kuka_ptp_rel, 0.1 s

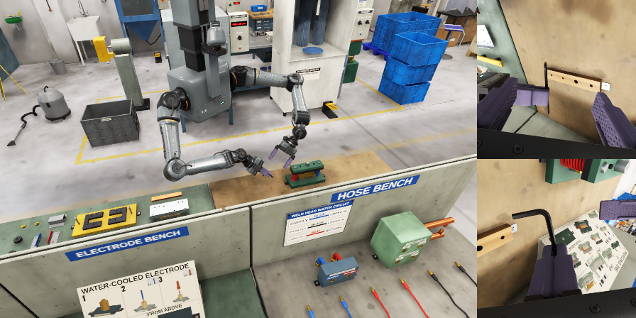R joints 45 32 -88 110 -1 -48 122, 462 58 1027, 62 52 -59, 7 72 69, 5. L joints 80 49 -101 97 -50 25 94, 456 142 1061, -17 -62 -77, 67 50 -55, 94. Torso joints 588. Base. Camera 1206 -856 2072, -58 53 -62, 69 72 -3

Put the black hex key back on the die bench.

R: PTP_REL {A1 2.14, A2 -0.02, A3 1.41, A4 -0.19, A5 -9.73, A6 3.10, A7 3.50}
R: GRIP(0.0)
L: PTP_REL {A1 -0.14, A2 -0.10, A3 -0.06, A4 -0.14, A5 0.13, A6 -0.04, A7 -0.09}
SET_torso({t1 1.4})
